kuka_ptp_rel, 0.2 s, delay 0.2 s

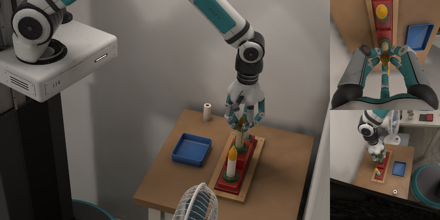R joints -28 44 91 0 45 -111, 580 280 168, 0 0 -100, -75 66 0, 28, tips 0 -22 147, 21 -7 146, 13 18 146, -13 18 146, -21 -7 147. Torso joints 766. Camera 1155 -908 1125, -48 66 -58, 80 59 2

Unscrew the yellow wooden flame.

PTP_REL {A1 -0.04, A2 -0.06, A3 0.17, A4 -0.04, A5 -0.12, A6 22.47}
GRIP(30.5)
